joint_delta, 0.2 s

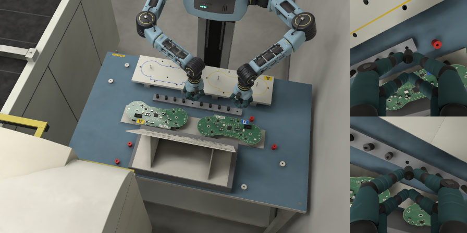R joints 86 13 -95 76 87 -83 -52, 510 -12 94, 1 0 -100, -43 90 0, 9, tips 19 -12 130, 19 13 130, -19 5 128, -19 -5 128. L joints 106 42 -120 95 100 -70 -67, 504 208 100, 1 0 -100, 42 91 0, 8, tips 19 11 130, 19 -13 130, -19 -5 128, -19 5 127. Torso joints 734. Base. Camera 1445 155 1526, -49 -14 -86, -23 97 -3

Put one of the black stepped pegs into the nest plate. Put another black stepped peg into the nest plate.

R524540496616512490575491t500517492i500475486m500482489r500518489 L548615475622469482509492t500484493i500527485m500517490r500482490 T498 B500500500
